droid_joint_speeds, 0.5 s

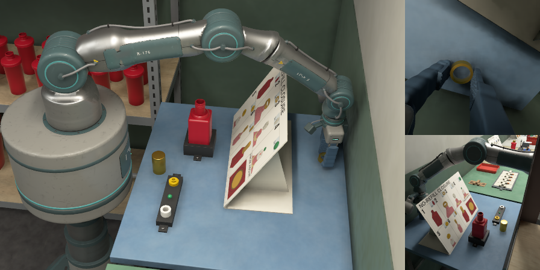R joints -2 74 51 11 54 -6, 764 68 825, 0 15 -99, -4 99 15, 41. Torso joints 262. Base. Camera 393 -1212 1955, 0 77 -64, 100 0 0

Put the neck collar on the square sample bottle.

[-0.02, -0.37, 0.27, -0.01, 0.10, 0.04, 0.58, 0.000, 0.000, 0.000, 0.000]
